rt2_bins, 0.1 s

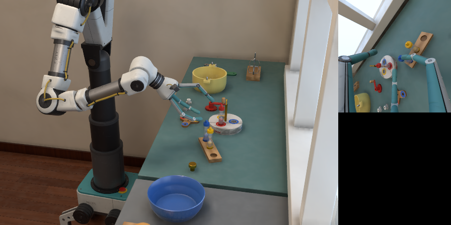R 519 -234 137, 72 28 -64, -60 -23 -77, 67, tips 0 -63 199, 25 14 199, -25 14 199. Base. Camera 813 -1704 927, -24 85 -47, 96 27 -1

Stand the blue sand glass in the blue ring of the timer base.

0 128 127 127 128 127 127 157 128 128 128 128 128 128 128 128 128 128 128 128
